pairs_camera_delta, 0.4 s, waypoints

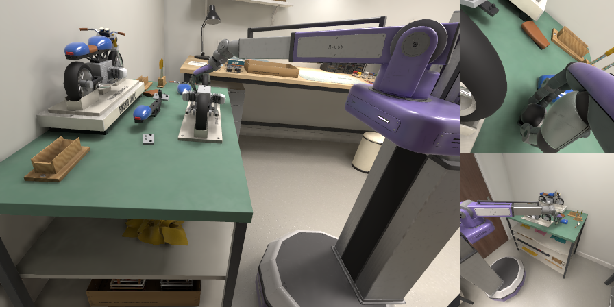R -149 -304 1157, -11 87 48, -98 -17 8, 29, tips 15 25 122, 23 67 123, 7 71 123, -8 29 70, -16 30 60. Base. Camera 1201, 11 -87 -48

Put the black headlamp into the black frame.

position x=-35 y=-33 z=-53 rotation rx=-0.5 ry=+0.2 rz=-0.4 grip=-15 thumb thumb_x=+1 thumb_y=+13 thumb_z=-3 index index_x=-1 index_y=-6 index_z=-1 middle middle_x=+0 middle_y=-7 middle_z=-2 ring ring_x=+0 ring_y=-1 ring_z=-5 little little_x=+0 little_y=+1 little_z=-2 | base forward=+0 left=+0 turn_left=-0.1
